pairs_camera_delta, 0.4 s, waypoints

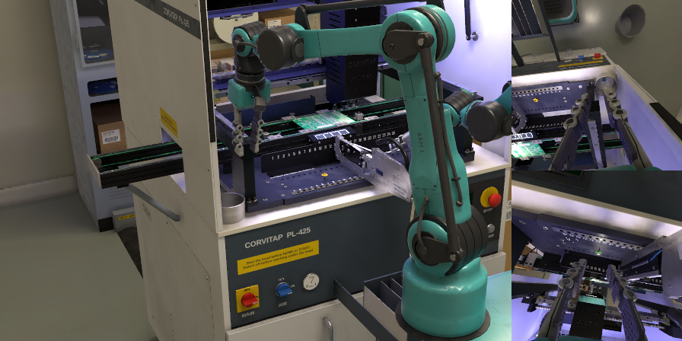R 381 -67 1916, -28 28 92, -92 19 -34, 42. L -20 -58 1694, -4 84 53, -87 23 -43, 26. Camera 1692, -5 -92 -40

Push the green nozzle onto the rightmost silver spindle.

R: position x=-9 y=+19 z=+28 rotation rx=+8.5 ry=-1.8 rz=+3.2 | L: position x=+0 y=+0 z=+0 rotation rx=-0.2 ry=+0.2 rz=-0.3
